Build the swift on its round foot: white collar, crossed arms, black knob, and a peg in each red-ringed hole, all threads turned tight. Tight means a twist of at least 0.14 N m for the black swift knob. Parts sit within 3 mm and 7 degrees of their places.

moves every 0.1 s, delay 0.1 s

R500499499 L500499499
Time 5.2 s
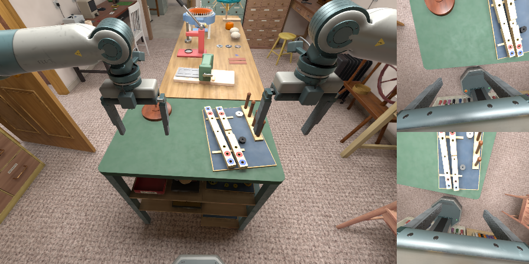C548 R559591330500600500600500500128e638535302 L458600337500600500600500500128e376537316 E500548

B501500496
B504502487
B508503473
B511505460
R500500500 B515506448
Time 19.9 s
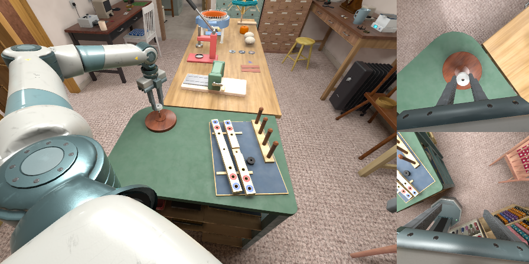C548 R612591266500600500575500434128e654535193 L448638415500600500562500579037e391554353 E541548

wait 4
L499502497
L498506496
L498510496
L499511497
L500515498
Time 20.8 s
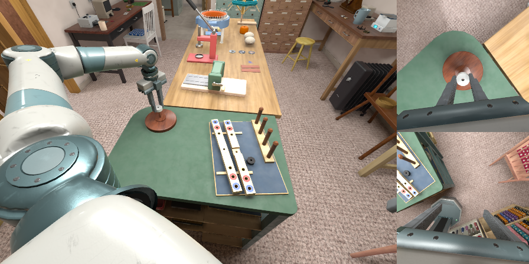C548 R612591266500600500575500434128e654535193 L448641414500600500562500579037e391554353 E541548

L500520498
L500524499
L500525499
L500521499
L500515498
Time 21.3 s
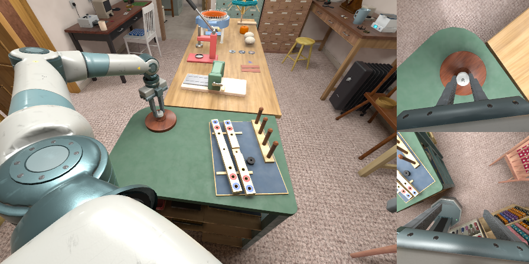C548 R612591266500600500575500434128e654535193 L448650414500600500562500579037e392556354 E541548

L500508498
hold
hold
hold
L500498499500500500519
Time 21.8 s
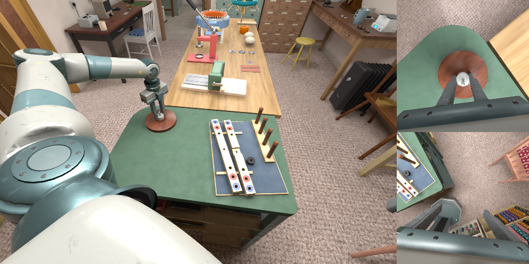C548 R612591266500600500575500434128e654535193 L448654414500600500562500579037e393557355 E541548

hold
hold
hold
L500497498
L500491498
L500480498
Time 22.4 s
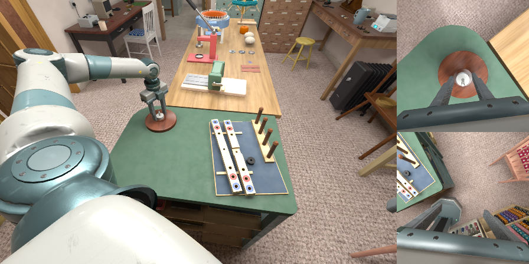C548 R612591266500600500575500434128e654535193 L448653414500600500562500579056e393557355 E541548

L504464496500501500500
L511452492500503500500
L528459482500507500500e503491504
L544474473500511500500e512494510
L556490465500513500500e520497515
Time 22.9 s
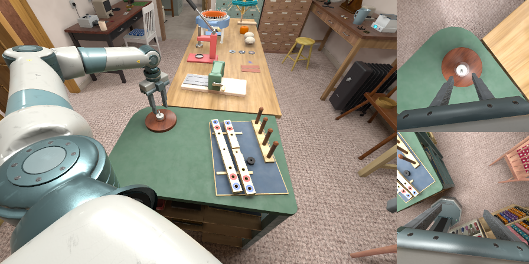C548 R612591266500600500575500434128e654535193 L453639411500600500565500576056e391555353 E541548

L561498463500514500500
L561501462500514500500
L561502462499515500500
L561501461499515500500
L561501461500515500500
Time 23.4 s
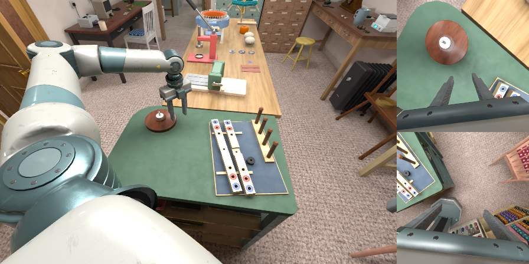C548 R612591266500600500575500434128e654535193 L476638397500600500578500562056e401554360 E541548

L561501462500515500500e546501523
L561502462500515500500
L561501462500515499500
L561502462500514499500
L561502462499514499500
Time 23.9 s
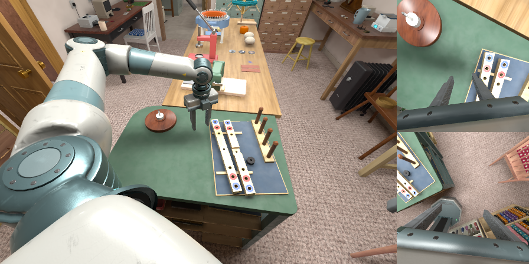C548 R612591266500600500575500434128e654535193 L502639382499600501590500544056e419555369 E541548

L560502462499514500500e562505515
L561501462500515500500e564502513
L560502462500515500500
L557508464500514499500
L551513468500512499500
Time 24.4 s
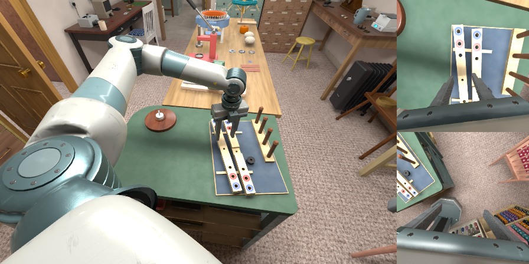C548 R612590266500600500575500434128e654534193 L530640365499600500598501521056e445556376 E541548

L535520477500508499500
L518521487
L505516495500502500500
L500508499
hold
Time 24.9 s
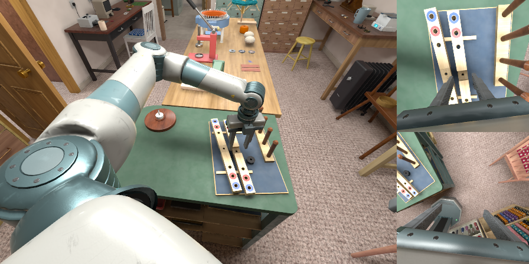C548 R612590266500600500575500434128e653534193 L541647358499600500599501512056e460561376 E541548

L500499500500500499500
hold
hold
L499499499500500500487
hold
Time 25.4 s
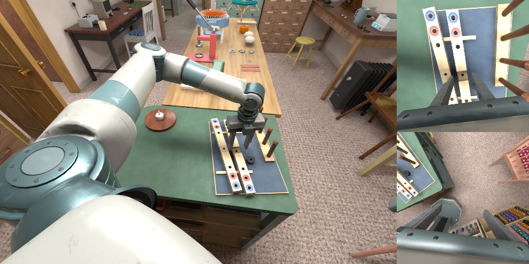C548 R612590266500600500575500434128e653534193 L542648358500600500599500512056e460562376 E541548

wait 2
L499501499
L500506500
L500511500
L500515500
L499516499
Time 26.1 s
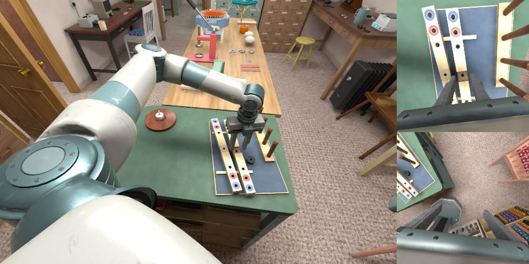C548 R612590266500600500575500434128e653534193 L542649358500600500599500512043e461563376 E541548

L499516499
L499512499
hold
hold
hold
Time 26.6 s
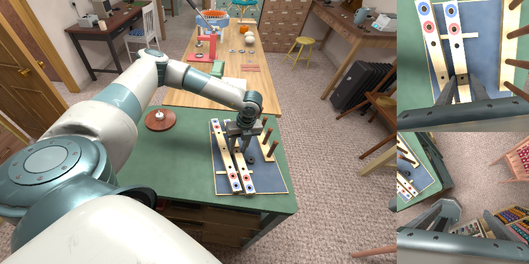C548 R612590266500600500575500434128e653534193 L542655358500600500599500512043e461566376 E541548

L499499499500500500460
L499499499500500500460
L499499500500500500464
hold
hold
hold
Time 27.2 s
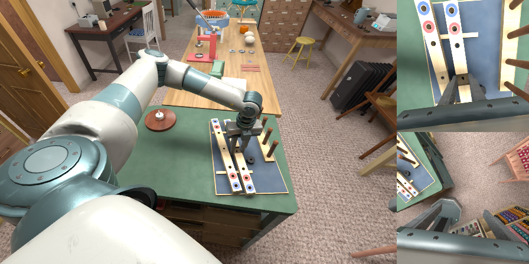C548 R612590266500600500575500434128e653534193 L542656358500600500599500512034e461566376 E541548

hold
L499499499
L498499500
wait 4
L499491499
L497482500
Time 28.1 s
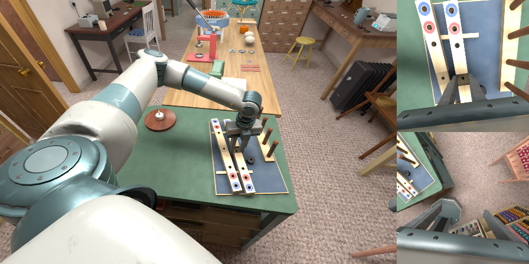C548 R612590266500600500575500434128e653534193 L541656358500600500599500512034e461566376 E541548

L489469505
L477462512500501500500
L462466522
L450477528500502500500
L443486533500502500500e442487495
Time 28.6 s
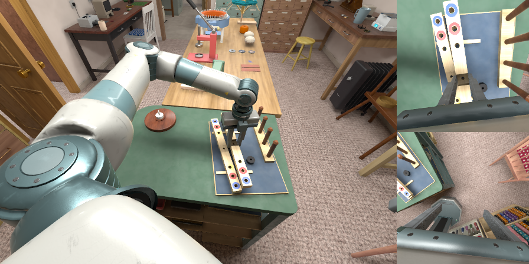C548 R612590266500600500575500434128e653534193 L535645362500600500599500511034e453560376 E541548

L441490534500503500500
L441490535500503500500
L440490533500503501500
L441490534
L441490534500502501500
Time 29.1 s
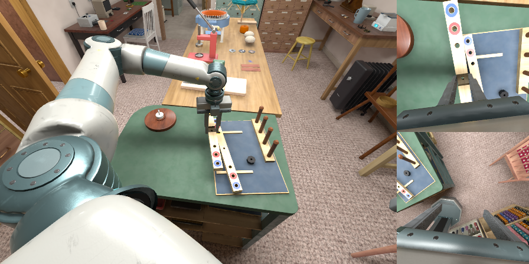C548 R612589266500600500575500434128e654534193 L511640376501600500600499507034e427555372 E541548

L441490534500502500500
L441490534500503500500e457493481
L441489534501503500500
L441489534
L441490533501502501500
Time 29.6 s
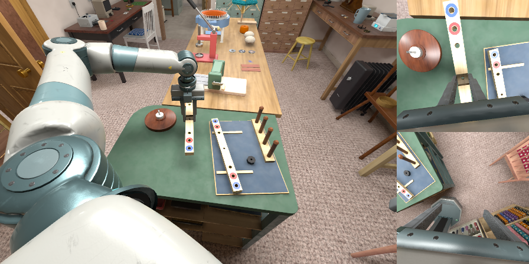C548 R612590266500600500575500434128e654534193 L487636391501600499600499503034e407554364 E541548

L441490533501502501500
L441490533501503501500
L442490533
L444496532500502500500
L450503528500502500500
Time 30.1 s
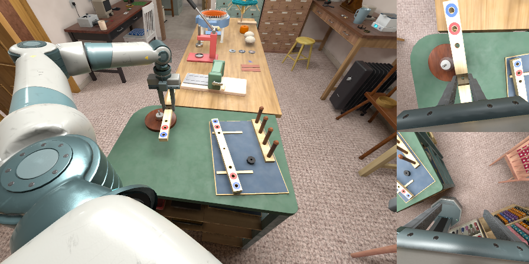C548 R612590266500600500575500434128e654535193 L462633405500600500600500499034e393553355 E541548

L465512519
L481516510
L494512503
hold
hold
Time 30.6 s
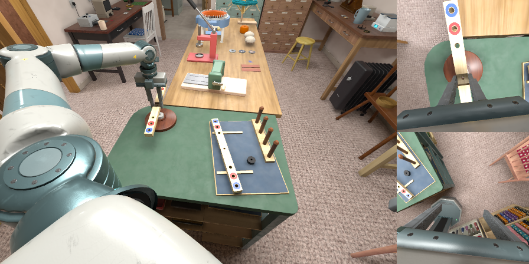C548 R612590266500600500575500434128e654535193 L448637413500600499600500497034e390554352 E541548

L500498498
hold
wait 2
L501498498
L502498498
hold
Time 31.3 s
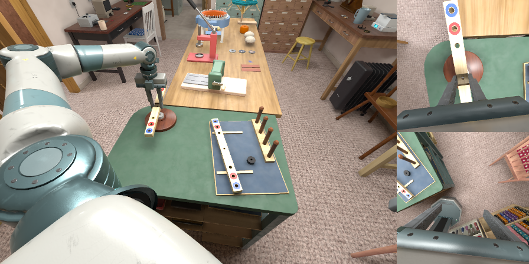C548 R612590266500600500575500434128e654535193 L448638413500600500600500497034e390554352 E541548

L501498498
hold
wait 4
L500502499
L501506499500501500500
L501510499
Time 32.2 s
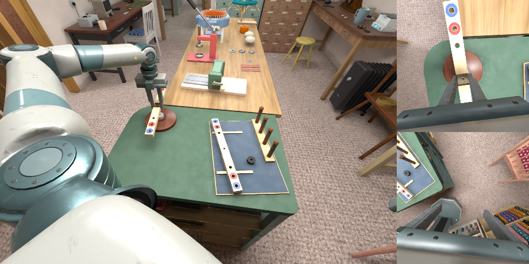C548 R612590266500600500575500434128e654535193 L448638413500600500600500497034e390554353 E541548

L501512498
L499517498
L499521498
L499520499
L499515499
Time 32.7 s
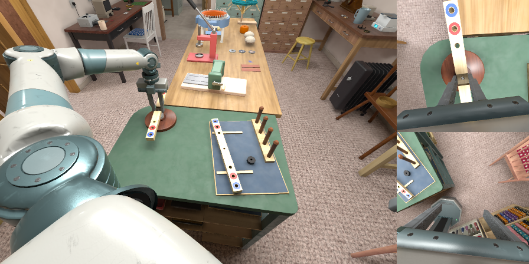C548 R612590266500600500575500434128e654535193 L448644413500600500600500497034e391555353 E541548

L499507499
hold
hold
hold
L499499498500500500522
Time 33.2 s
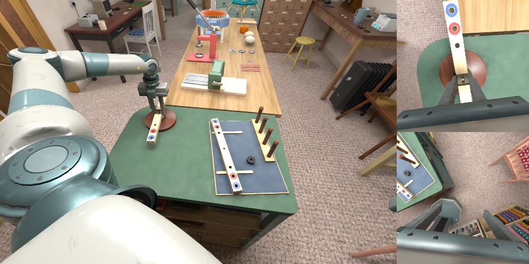C548 R612590266500600500575500434128e654535193 L448649413500600500600500497034e392556354 E541548

hold
hold
hold
L501494499
L501487499
L504474498
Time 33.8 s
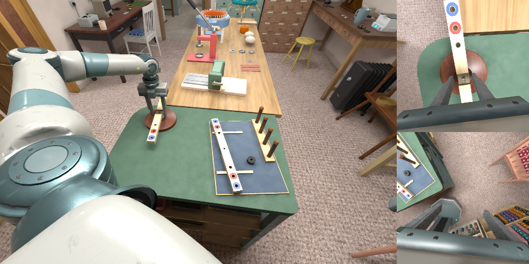C548 R612590266500600500575500434128e654535193 L448649413500600500600500497056e392556354 E541548

L507461494501499500500
L519460487
Re500500501 L535471478500497500500e509493507
L549487470500497501500
L556497467499496501500
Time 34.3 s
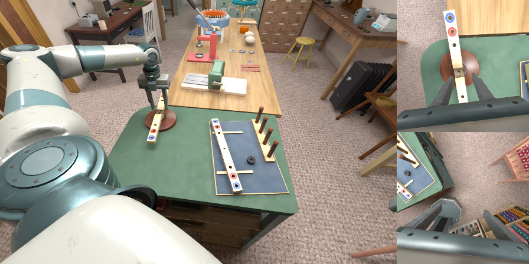C548 R612590266500600500575500434128e654535193 L453636410501600501600499498056e391554353 E541548

L558501465500496500500
L557503465500496500500
L557503465500496499500
L558503465499496499500e537501522
L558503465499496499500e541501522
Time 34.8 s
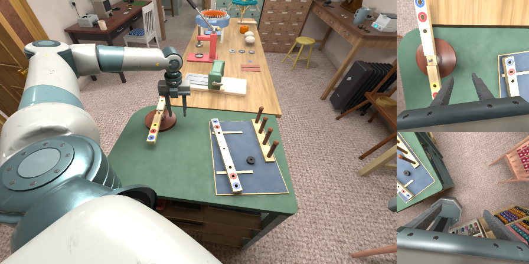C548 R612590266500600500575500434128e654534193 L474637398499600501600501503056e401554360 E541548

L558503465500496500500e544500522
L558503465500496500500e547503521
L558503464500496500500e550504520
L558503464500496499500e552504518
L558503465500496499500e557503517
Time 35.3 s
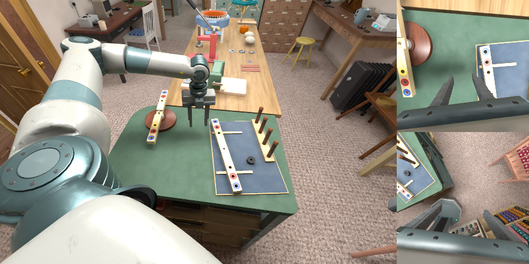C548 R612590266500600500575500434128e654535193 L501639383499600500599501510056e419555369 E541548

L555507467500496499500e556506514
L550514469500496500500
L539518476
L523522485
L509518493
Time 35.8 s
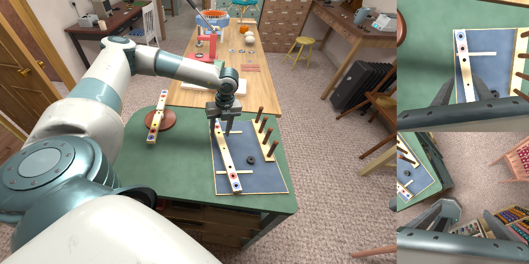C548 R612590266500600500575500434128e653534193 L522642370499600501599500515056e441557375 E541548

L501510498
hold
hold
L500499499
hold
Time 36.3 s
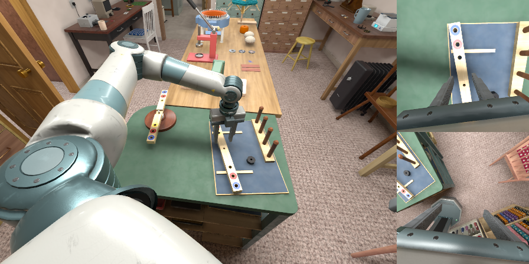C548 R612590266500600500575500434128e654534193 L526648368500600500599500516056e444560375 E541548

hold
hold
L499499500
L498499500
hold
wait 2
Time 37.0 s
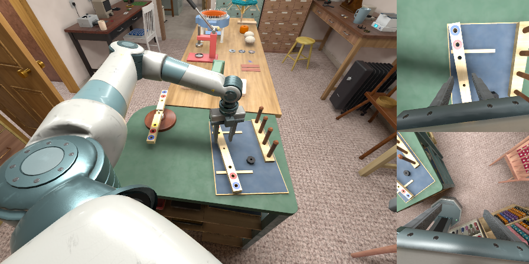C548 R612590266500600500575500434128e653534193 L526648368500600500599500516056e444560375 E541548

L499504499
L498509499500499500500
L498515499
L499517499
L499517499
L500515499
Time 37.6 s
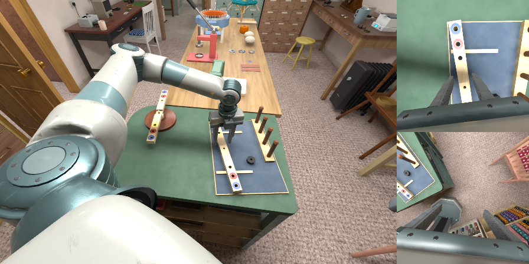C548 R612590266500600500575500434128e653534193 L526651368500600500599500517056e444562375 E541548

L499509499
hold
hold
L499499499500500500460
L500499499500500500460
